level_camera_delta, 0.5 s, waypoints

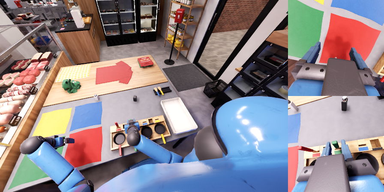R -98 685 320, -19 65 74, 97 1 24, 33. L -536 702 166, -10 97 24, 93 0 37, 94. Base. Camera 820, 0 77 64, 100 0 0

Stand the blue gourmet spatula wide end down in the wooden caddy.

R522464497495515515500 L500500500 B500500500
